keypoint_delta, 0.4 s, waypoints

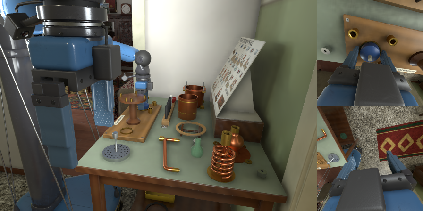R -91 134 244, 0 100 0, -19 0 -98, 94. L -68 359 959, 0 100 0, -19 0 -98, 66. Base. Camera 1176, 1 35 94, 100 -2 0

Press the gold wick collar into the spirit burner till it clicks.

R500500500 L500478501501500500501500500 B500500500
